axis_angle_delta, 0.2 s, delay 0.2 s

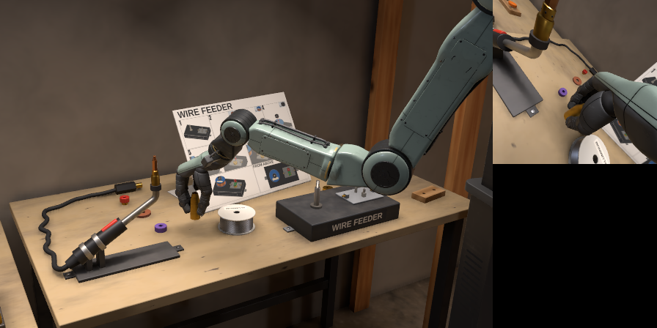R 470 491 82, 1 0 -100, 80 60 1, 17, tips 19 36 149, 31 71 150, 8 73 149, -13 50 69. Base. Camera -801 703 675, 91 -24 -35, -25 -97 2

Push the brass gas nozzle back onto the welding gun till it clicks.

position: 0.0 0.1 9.7; rotation: -0.73 0.67 0.12 0.2; gripper: 0.1; thumb: 0.1 1.4 -0.4; index: -0.1 -0.8 -0.3; middle: -0.1 -0.5 -0.2; ring: 0.0 0.1 -0.2
base: 0.0 0.0 0.0
